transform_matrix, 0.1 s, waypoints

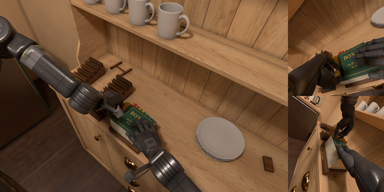R 392 -148 64, 18 21 -96, 59 76 27, 30, tips 56 104 74, 27 143 97, 4 154 102, -18 145 97, -40 123 85. L 433 1 127, 0 1 -100, -100 -5 0, 12, tips 14 -32 124, 24 -61 126, 0 -57 124, -10 -43 56, -22 -42 51. Base. Camera 120 -296 726, 57 31 -76, 51 -86 3
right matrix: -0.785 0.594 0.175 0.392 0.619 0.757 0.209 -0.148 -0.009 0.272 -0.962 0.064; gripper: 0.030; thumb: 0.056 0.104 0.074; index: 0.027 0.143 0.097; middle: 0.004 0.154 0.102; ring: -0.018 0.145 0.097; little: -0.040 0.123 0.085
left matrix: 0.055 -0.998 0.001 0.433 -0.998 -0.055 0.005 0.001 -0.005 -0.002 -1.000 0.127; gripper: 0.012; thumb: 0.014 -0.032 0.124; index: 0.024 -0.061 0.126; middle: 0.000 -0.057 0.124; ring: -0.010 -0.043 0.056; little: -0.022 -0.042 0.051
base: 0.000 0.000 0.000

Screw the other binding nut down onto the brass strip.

right matrix: -0.786 0.605 0.127 0.390 0.618 0.770 0.159 -0.150 -0.002 0.204 -0.979 0.054; gripper: 0.015; index: 0.027 0.142 0.098; middle: 0.004 0.132 0.121; ring: -0.018 0.144 0.098; little: -0.040 0.122 0.086
left matrix: 0.056 -0.998 -0.001 0.434 -0.998 -0.056 0.008 0.002 -0.008 0.000 -1.000 0.127; gripper: 0.000; thumb: 0.017 -0.066 0.108; index: 0.020 -0.042 0.118; middle: 0.005 -0.044 0.117; ring: -0.011 -0.043 0.056; little: -0.021 -0.041 0.052
